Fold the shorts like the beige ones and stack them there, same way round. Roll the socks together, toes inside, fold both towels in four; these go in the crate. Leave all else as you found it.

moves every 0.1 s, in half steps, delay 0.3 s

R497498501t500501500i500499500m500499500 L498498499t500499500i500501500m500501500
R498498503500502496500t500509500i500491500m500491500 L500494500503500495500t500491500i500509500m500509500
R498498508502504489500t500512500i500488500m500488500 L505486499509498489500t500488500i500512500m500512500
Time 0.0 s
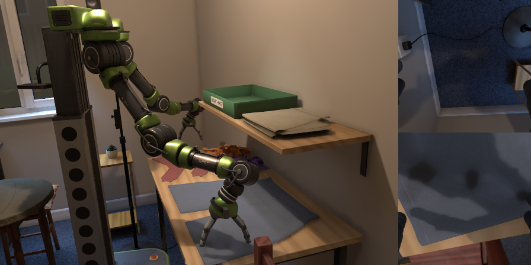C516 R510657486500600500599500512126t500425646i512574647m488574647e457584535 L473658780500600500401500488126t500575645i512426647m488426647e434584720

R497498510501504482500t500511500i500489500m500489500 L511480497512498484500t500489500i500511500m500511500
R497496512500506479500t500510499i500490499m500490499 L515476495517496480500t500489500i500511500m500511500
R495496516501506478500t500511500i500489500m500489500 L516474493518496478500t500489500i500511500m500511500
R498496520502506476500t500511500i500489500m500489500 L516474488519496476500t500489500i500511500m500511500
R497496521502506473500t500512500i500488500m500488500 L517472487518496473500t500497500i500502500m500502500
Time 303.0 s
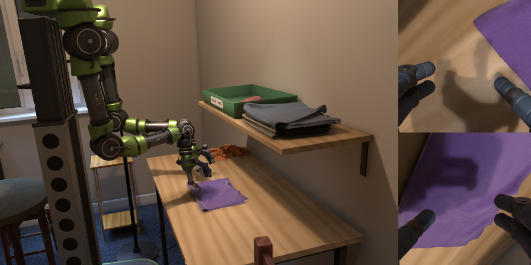C516 R493651591547587513549462578065t500459645i512540647m488540647e405590547 L501655639557580516465542416064t500541646i512460646m488460647e390590653

R491506492481468505500 L527500449481474510500
R490506494482470508500 L528502447479474513500
R490506494482470511500 L528502447479474516500
R490506497483470513500 L529500445479476520500
R491506495482468515500 L531500446480476523500
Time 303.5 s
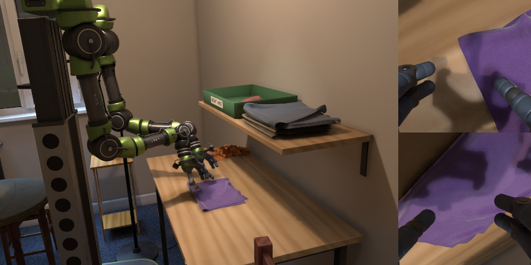C516 R491652589543589513528473592065t500459645i512540647m488540647e404590546 L507656629553584515481529406064t500541646i512460646m488460647e396589651

R491506495484468516500 L532500445480474526500
R491506495483468518500 L532502445480474526500
R491506495484470519500 L530500444482474527500
R491506495486470520500 L530500444483474529500
R491506495488470521500 L532500445485474530500
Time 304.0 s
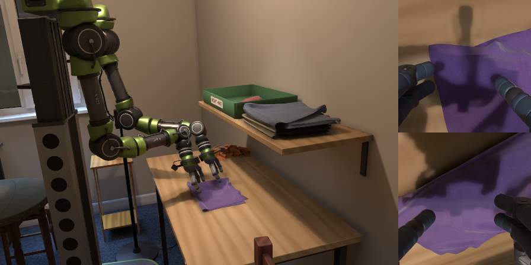C516 R489654588531594509508488599065t500459645i512540647m488540647e405590548 L513657618537592511497513401064t500541646i512460646m488460647e410587648

R491506495488470521500 L532502445486474531500
R491506495490470522500 L531502446488474532500
R491506495491472520500 L529500450489476531500
R493502496494480515500 L518498464492482521500
hold
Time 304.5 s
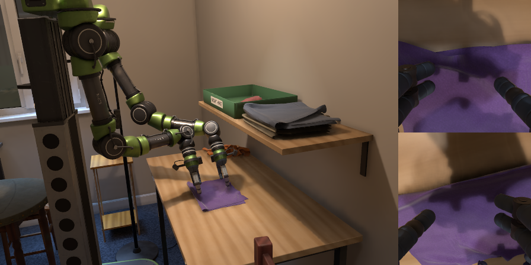C516 R487656587515599505486498599065t500459645i512540647m488540647e408590550 L520658606514599504516502401064t500541646i512460646m488460647e428579642

R496500500 L499498495
hold
hold
hold
L500498500
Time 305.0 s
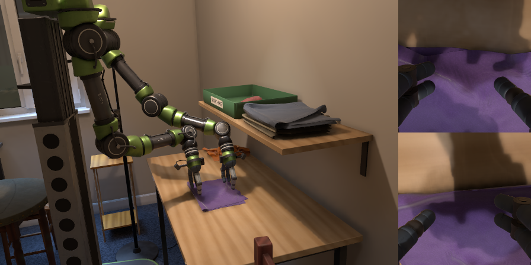C516 R486657586505600502473500596065t500459645i512540647m488540647e410589551 L523658599500600500527500404064t500541646i512460646m488460647e441571637

hold
R499500502
hold
hold
R499498502
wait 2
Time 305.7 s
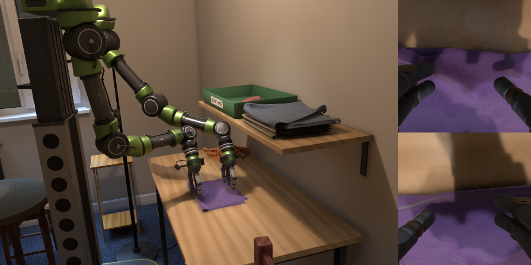C516 R486657586505600502473500596065t500459645i512540647m488540647e410589551 L524658598500600500527500404064t500541646i512460646m488460647e441571637

hold
R500504500 L497502501
R503510502499500502500 L497508501
R505518503500500504500 L497514501
R507520504500500504500 L500516500
R507522504500500504500 L500518500502500501500
R507522504500500504500 L498518499
R505522503500500504500 L498516499
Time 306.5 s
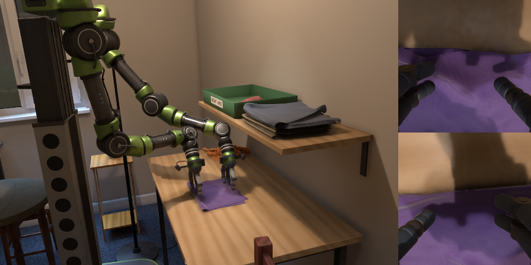C516 R487658587504600501473500596065t500459645i512540647m488540647e411589552 L524659599500600500527500404064t500541646i512460646m488460647e442570637

R505518503 L497512501
R501510503501500503500 L497506501501500498500
R499504502
hold
hold
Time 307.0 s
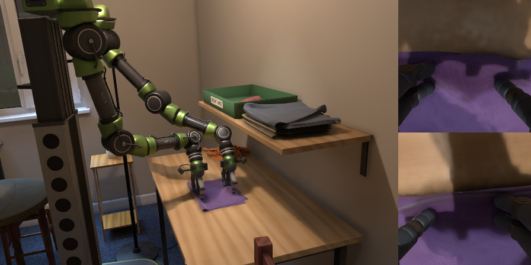C516 R488663587501600501473499596065t500459645i512540647m488540647e415588554 L524663598499600501527501404064t500541646i512460646m488460647e446566636

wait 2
Rt500505500i500495500m500495500 Lt500495500i500505500m500505500
hold
Rt500505500i500495500m500495500 Li500505500m500505500
Rt500505500i500495500m500495500 Lt500495500i500505500m500505500
Rt500505500i500495500m500495500 Lt500495500i500505500m500505500
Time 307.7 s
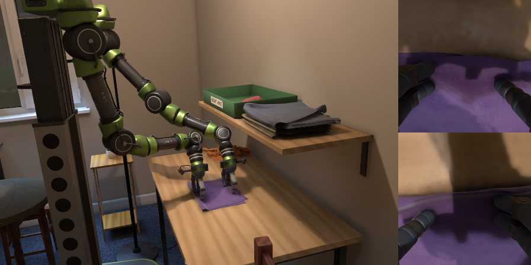C516 R489664588500600501473499596064t500459645i512540647m488540647e415588555 L524664598500600501527501404064t500541646i512461646m488460647e446567636

Rt500505500i500495500m500495500 Lt500495500i500505500m500505500
Rt500505500i500495500m500495500 Lt500495500i500505500m500506500
Rt500505500i500495500m500495500 Lt500495500i500505500m500506500
Rt500505500i500495500m500495500 Lt500495500i500505500m500506500
Rt500505500i500495500m500494500 Lt500494500i500505500m500506500
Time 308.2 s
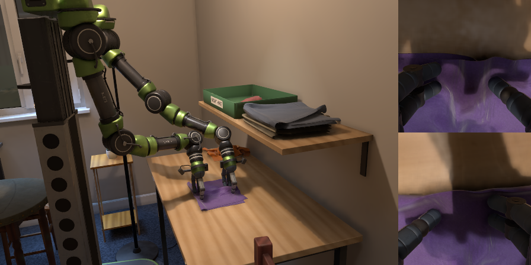C516 R489664588500600501473499596050t500466645i512532647m488532647e415588555 L524664598500600501527501404050t500534646i512467647m488468647e446567636

Rt500505500i500495500m500494500 Lt500494500i500505500m500506500
Rt500505500i500495500m500494500 Lt500494500i500505500m500506500
Rt500505500i500495500m500494500 Lt500494500i500505500m500506500
Rt500505500i500495500m500494500 Lt500494500i500505500m500506500
Rt500505500i500495500m500494500 Lt500494500i500505500m500506500
